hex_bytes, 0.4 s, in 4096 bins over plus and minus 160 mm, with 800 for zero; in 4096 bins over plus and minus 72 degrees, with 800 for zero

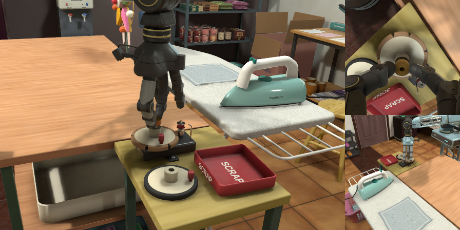R -29 330 731, 0 100 0, 33 0 95, 21, tips 0 -24 175, 30 107 171, 0 20 177, -30 102 174. Camera 432, 2 41 91, 100 -4 0

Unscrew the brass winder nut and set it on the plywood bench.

80480A7FF8008073F1F658008008008008008008008008008008027F0
